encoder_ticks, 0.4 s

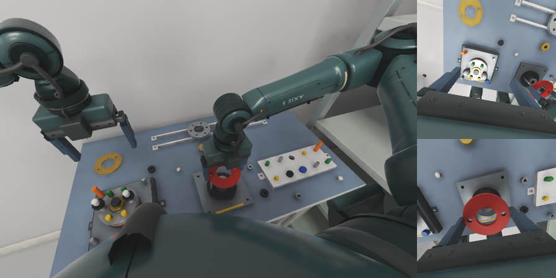R joints 100 44 -112 130 -94 74 -94, 327 -145 120, 0 0 -100, 0 -100 0, 97. L joints 99 39 -88 113 -80 94 -106, 401 124 240, 0 0 -100, 0 -100 0, 110. Torso joints 464. Base. Camera 104 -25 530, 64 -21 -74, -32 -95 0
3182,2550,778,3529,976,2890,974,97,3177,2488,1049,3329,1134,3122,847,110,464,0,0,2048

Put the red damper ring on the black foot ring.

3174,2546,767,3525,962,2881,977,87,3178,2488,1050,3329,1136,3123,846,110,463,0,0,2048
